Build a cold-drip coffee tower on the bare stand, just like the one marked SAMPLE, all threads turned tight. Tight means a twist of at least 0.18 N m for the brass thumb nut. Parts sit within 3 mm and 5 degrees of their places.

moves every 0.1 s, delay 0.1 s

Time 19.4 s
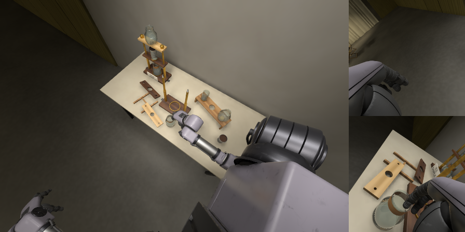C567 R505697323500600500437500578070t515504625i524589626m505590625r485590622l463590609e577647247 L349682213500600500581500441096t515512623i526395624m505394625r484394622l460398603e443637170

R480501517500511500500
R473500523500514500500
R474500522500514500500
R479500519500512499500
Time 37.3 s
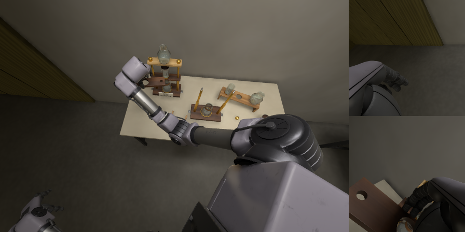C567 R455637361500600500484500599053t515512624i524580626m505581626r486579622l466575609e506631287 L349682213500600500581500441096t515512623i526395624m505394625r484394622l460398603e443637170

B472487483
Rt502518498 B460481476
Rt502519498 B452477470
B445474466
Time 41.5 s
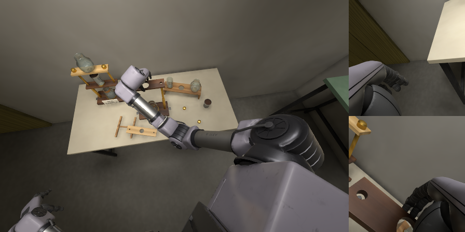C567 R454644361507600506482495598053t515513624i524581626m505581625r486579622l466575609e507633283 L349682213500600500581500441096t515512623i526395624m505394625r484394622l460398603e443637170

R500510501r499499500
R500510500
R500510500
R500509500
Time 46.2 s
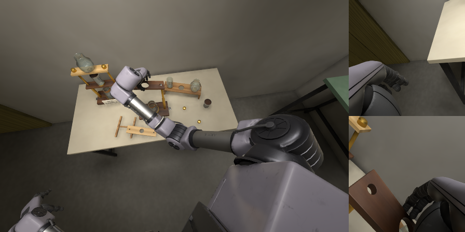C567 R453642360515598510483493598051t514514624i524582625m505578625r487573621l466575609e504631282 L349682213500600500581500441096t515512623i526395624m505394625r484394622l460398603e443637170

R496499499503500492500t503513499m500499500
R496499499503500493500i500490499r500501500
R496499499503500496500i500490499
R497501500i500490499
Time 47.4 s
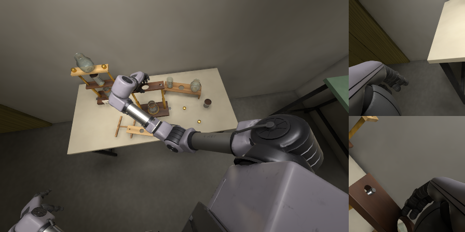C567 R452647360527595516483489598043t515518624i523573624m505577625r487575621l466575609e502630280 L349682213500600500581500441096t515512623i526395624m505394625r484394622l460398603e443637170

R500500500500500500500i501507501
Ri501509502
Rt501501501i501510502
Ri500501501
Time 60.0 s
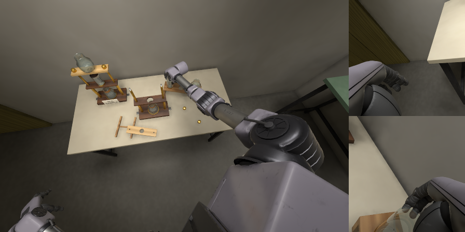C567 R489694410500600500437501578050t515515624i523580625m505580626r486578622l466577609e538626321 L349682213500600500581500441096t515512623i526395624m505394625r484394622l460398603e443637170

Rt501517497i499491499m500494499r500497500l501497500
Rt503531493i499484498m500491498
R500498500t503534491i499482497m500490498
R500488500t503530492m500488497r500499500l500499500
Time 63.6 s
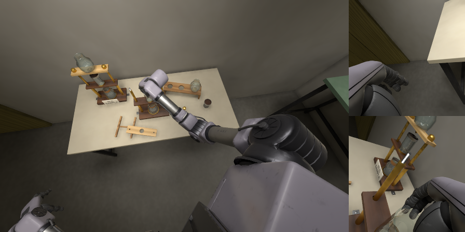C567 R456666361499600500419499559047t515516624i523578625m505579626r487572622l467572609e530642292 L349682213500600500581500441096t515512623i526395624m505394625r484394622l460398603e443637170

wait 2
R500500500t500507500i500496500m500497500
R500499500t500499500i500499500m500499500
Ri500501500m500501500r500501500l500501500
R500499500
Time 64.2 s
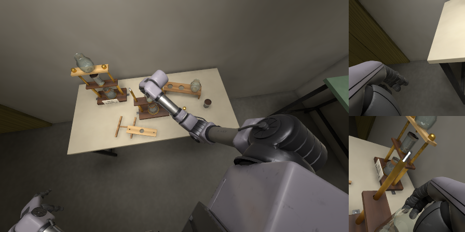C567 R456666361499600501419499559049t515515625i523579626m505579626r487572622l467572609e530642292 L349682213500600500581500441096t515512623i526395624m505394625r484394622l460398603e443637170

Rt500500499i500501500m500501500r500502500l500502500
R500497500t500499500i500501500m500501500r500502500l500502500
R500488500t500495500i500505500m500505500r500505500l499505500
R500477500500501500500t500492501i501508500m500508500r499511500l498511500
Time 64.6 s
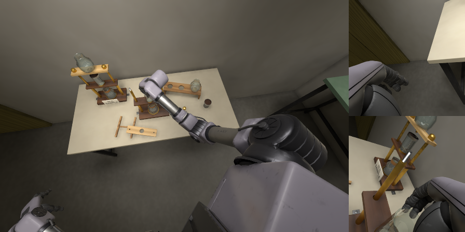C567 R456666361499600501419499559052t515514624i524580626m505580626r487574622l466574609e530642292 L349682213500600500581500441096t515512623i526395624m505394625r484394622l460398603e443637170

R500463501500505500500t500490500i501510500m500510499r499514500l497512500
R503456501499510500500t500492500r499514500l498510500
R518465502499514500500
R536486504500515499500l499504499
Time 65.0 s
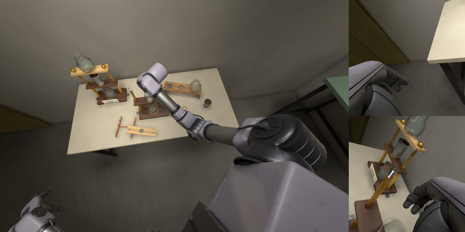C567 R456652361499600500424499564072t515504624i524591626m505591625r486588622l463588609e526640294 L349682213500600500581500441096t515512623i526395624m505394625r484394622l460398603e443637170

R548506504500516499500
R550519505500516499500
R550526505499517500500
R550527505499517500500
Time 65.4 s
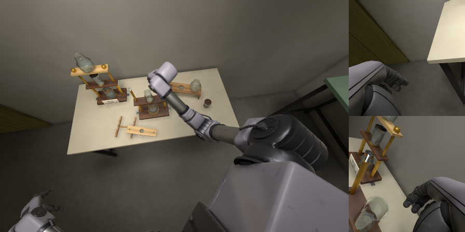C567 R473652363499600501440499580075t515502624i525591626m505592625r485592622l463591608e539643294 L349682213500600500581500441096t515512623i526395624m505394625r484394622l460398603e443637170

R549526505500517499500
R548525505500516499500
R549526505500516500500
R549526506500515500500
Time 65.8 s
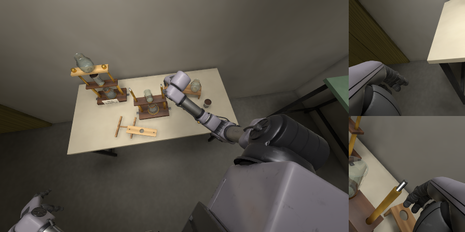C567 R494663365500600500461500592075t515502624i525591626m505592625r485592622l463591608e561645294 L349682213500600500581500441096t515512623i526395624m505394625r484394622l460398603e443637170

R549526506500514499500
R548526505500513499500
R549527505500509500500
R550527505
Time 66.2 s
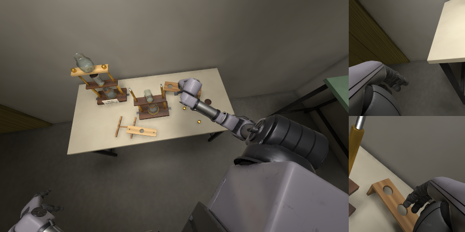C567 R514673367500600500480500598075t515502624i525591626m505592625r485592622l463591608e583640294 L349682213500600500581500441096t515512623i526395624m505394625r484394622l460398603e443637170

R551526505500501500500
R548525505
R548526505
R548526505
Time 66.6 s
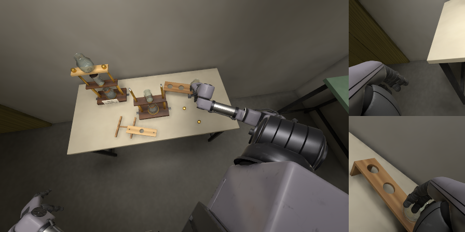C567 R534684370500600500484500599075t515502624i525591626m505592625r485592622l463591608e606626298 L349682214500600500581500441096t515512623i526395624m505394625r484394622l460398603e443637170

R550526505
R548526504
R543524504
R535522503
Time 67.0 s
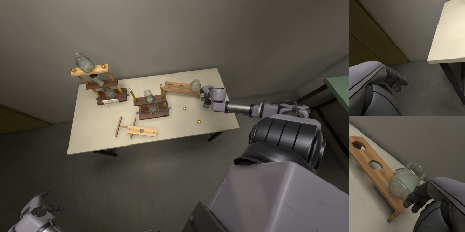C567 R554695372500600500484500599075t515502624i525591626m505592625r485592622l463591608e617612301 L349682214500600500581500441096t515512623i526395624m505394625r484394622l460398603e443637170

R523522503
R511521501
R502514500
R500505500
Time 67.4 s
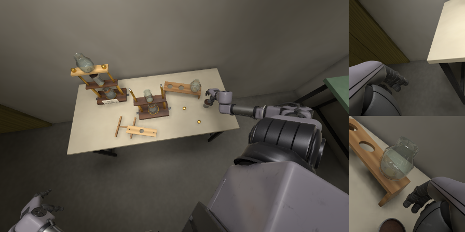C567 R565704373500600500484500599075t515502624i525591626m505592625r485592622l463591608e618614298 L349682213500600500581500441096t515512623i526395624m505394625r484394622l460398603e443637170

hold
hold
R500509500
R500518500
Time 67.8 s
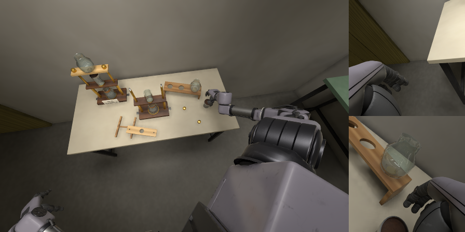C567 R565705373500600500484500599075t515502624i525591626m505592625r485592622l463591608e617616297 L349682214500600500581500441096t515512623i526395624m505394625r484394622l460398603e443637170

R499520499
R499516500
R500508500
R500503500
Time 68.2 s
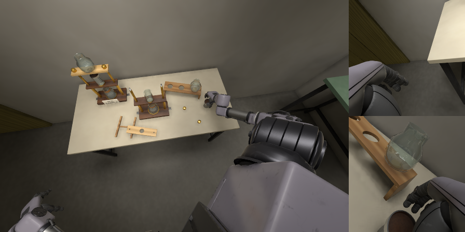C567 R565713373500600500484500599075t515502624i525591626m505592625r485592622l463591608e612623293 L349682213500600500581500441096t515512623i526395624m505394625r484394622l460398603e443637170

hold
hold
Rt500502500i500499500m500498500r500499500l500498501
Rt500505500i500496500m500495500r500496500l501495501
Rt500509500i499492500m500491500r501492500l502492501
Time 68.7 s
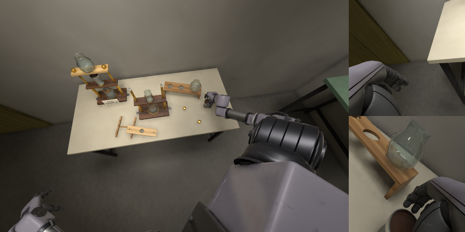C567 R565713373500600500484500599073t515502624i525591626m505591625r485592622l463590609e612624292 L349682214500600500581500441096t515512623i526395624m505394625r484394622l460398603e443637170

R500501500t500510500i499490500m500490500r501490500
Rt500504500i500495500m500495500r501490500l501496500
Rt500504500i500496500m500495500r500496500l501496500
Rt500503500i500497500r500497500
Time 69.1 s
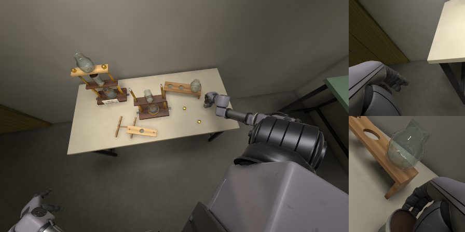C567 R565714373500600500484500599055t515511624i524582626m505581625r486580622l465582609e611624292 L349682213500600500581500441096t515512623i526395624m505394625r484394622l460398603e443637170

Rt500504500i500497500m500498500
Rt501512499i500494499m500498500r500496500l501496500
R500498500t502524496i499488498m500495499
R500492500t502528494i499486498m500493498
R500484501t502521496i499488498
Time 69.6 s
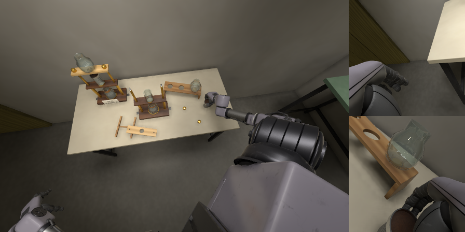C567 R565713373500600500484500599050t515515624i524580625m505580625r487576622l466576609e612624292 L349682213500600500581500441096t515512623i526395624m505394625r484394622l460398603e443637170

R501477501t502518497m500492499r500496500l501497500
R501473501t502514498i499489499m500493499
R500474500t502511499i499491500m500494500
R499478500t501508499i499493499m500495499
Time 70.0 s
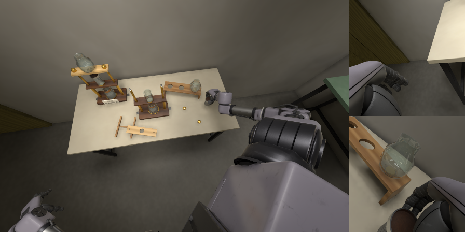C567 R565704373500600500484500599050t515515624i524580625m505580625r487573622l466574609e617615297 L349682213500600500581500441096t515512623i526395624m505394625r484394622l460398603e443637170

R499486500t501507499i500494499m500496499
R500495500t500506499
Ri500496500
hold
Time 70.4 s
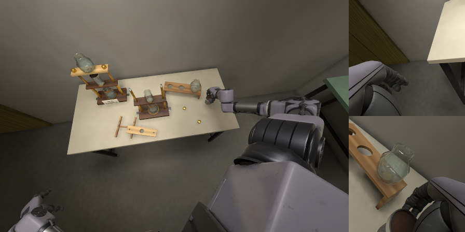C567 R565699373500600500484500599051t515513624i523579625m505579625r487572622l466573609e620607302 L349682214500600500581500441096t515512623i526395624m505394625r484394622l460398603e443637170

Rt501509500i500495500 B500500501
B498503510
B495507527
R499500498 B491511546
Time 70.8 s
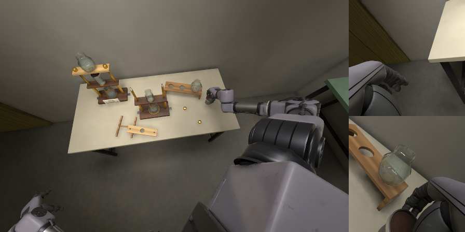C567 R565699373500600500484500599051t515513625i523580625m505579625r487572622l466573609e621607301 L349682214500600500581500441096t515512623i526395624m505394625r484394622l460398603e443637171

Rt501508499 B488514559
Ri500496500 B487515564
B487515561
Rt501507500 B490513551
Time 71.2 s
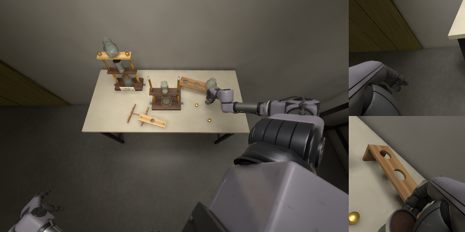C567 R565699373500600500484500599051t515513624i523580626m505579625r487572622l466573609e622607301 L349682213500600500581500441096t515512623i526395624m505394625r484394622l460398603e443637173

B493509535
B497504517
hold
hold
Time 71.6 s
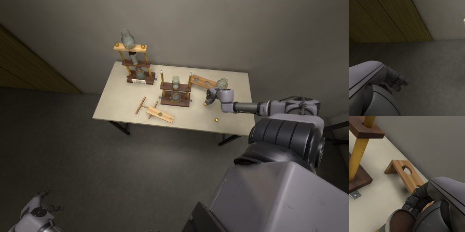C567 R565699373500600500484500599051t515513625i523580626m505579625r487572622l466573609e620607302 L349682213500600500581500441096t515512623i526395624m505394625r484394622l460398603e443637170

hold
hold
hold
Rt500508499
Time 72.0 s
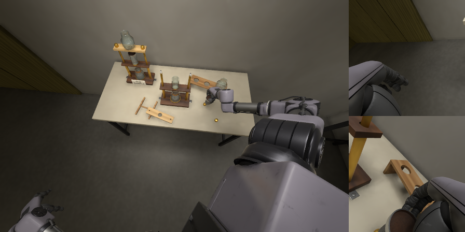C567 R565699373500600500484500599051t515513625i523580626m505579625r487572622l466573609e620607302 L349682213500600500581500441096t515512623i526395624m505394625r484394622l460398603e443637170

hold
hold
R492489507
R483478515
R474468523
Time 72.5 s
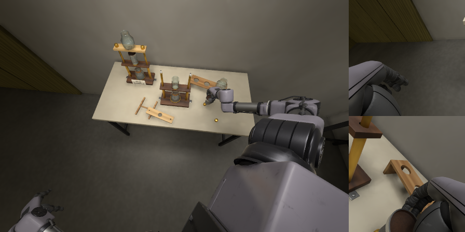C567 R564698373500600500484500599051t515513625i523580626m505579625r487572622l466573609e620606303 L349682213500600500581500441096t515512623i526395624m505394625r484394622l460398603e443637170

R471465524
R470462525
R470462526t500507500m500497500
R470462526
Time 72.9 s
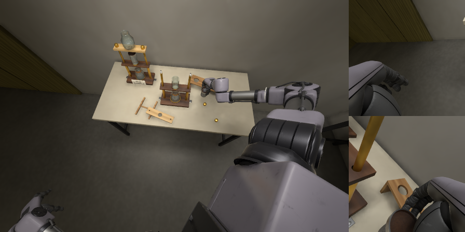C567 R552684383500600500484500599051t515513625i523580626m505579625r487572622l466573609e616598315 L349682213500600500581500441096t515512623i526395624m505394625r484394622l460398603e443637170

R469462525500499500500t500507499
R469461526500496500500
R469461526500493500500
R470461526501490500500t501506499
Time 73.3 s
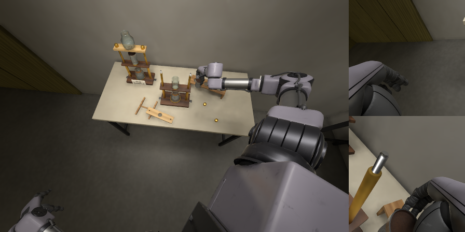C567 R540668393500600500482500598051t514513624i523580626m505579626r487572622l466573609e610596323 L349682213500600500581500441096t515512623i526395624m505394625r484394622l460398603e443637170

R470463524501489500500
R468463524501487500500t501506500
R466463520500487500500
R462466509500486500500
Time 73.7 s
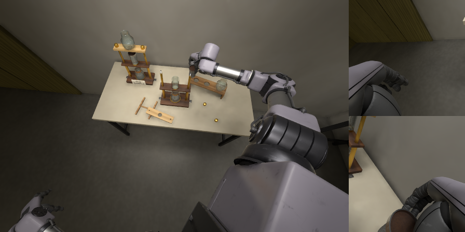C567 R527653404500600500467500594051t515513624i523580626m505579626r487572622l466573609e599604326 L349682213500600500581500441096t515512623i526395624m505394625r484394622l460398603e443637170

R459471495501486500500
R460482479501486500500
R464491467500488499500
R470497463500490499500
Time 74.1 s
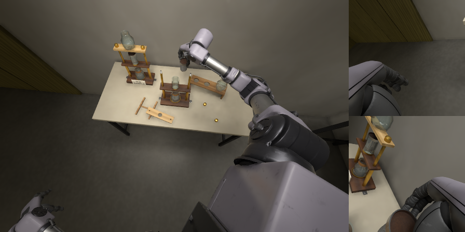C567 R511641402500600500449499586051t515513624i523580626m505579626r487572622l466573609e584614328 L349682214500600500581500441096t515512623i526395624m505394625r484394622l460398603e443637170

R475500467500491500500
R483507477500494500500
R490512487500496500500
R495510494
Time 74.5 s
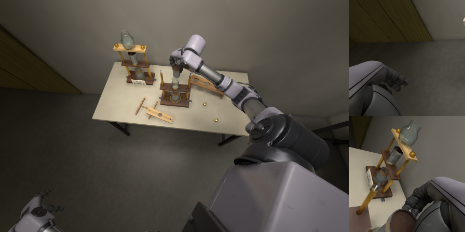C567 R501641389500600501439500579051t515513624i523579626m505579626r487572622l466573609e578622324 L349682213500600500581500441096t515512623i526395624m505394625r484394622l460398603e443637170

hold
R501500500499500500500
hold
hold
